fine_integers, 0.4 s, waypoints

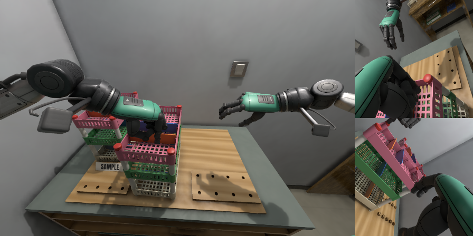R 434 -246 1196, 44 30 -84, 17 90 41, 70, tips 15 4 124, 23 89 125, 6 89 125, -10 41 66, -21 39 59. L 338 23 1214, 7 -17 -98, -19 97 -18, 0, tips 21 -45 80, 17 -48 125, 6 -43 75, -10 -41 66, -22 -39 60. Base. Camera 102 -10 1441, 82 -9 -56, -10 -99 0
43444,-24584,119559,3650,26476,5208,6989,1501,417,12411,2326,8894,12525,648,8918,12540,-1014,4051,6561,-2130,3891,5909,33784,2307,121439,-3050,30620,-2712,0,2095,-4452,8034,1712,-4810,12463,591,-4340,7452,-1018,-4067,6639,-2202,-3895,5954,0,0,0

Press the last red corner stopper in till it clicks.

43298,-24474,119615,3645,26469,5188,7009,1506,412,12411,2323,8915,12524,643,8919,12538,-1021,4044,6580,-2095,3897,5916,35560,12073,121304,-3035,30626,-2682,0,2093,-4464,8040,1723,-4854,12440,589,-4317,7466,-1015,-3999,6679,-2258,-3845,5967,-21,-2,-4
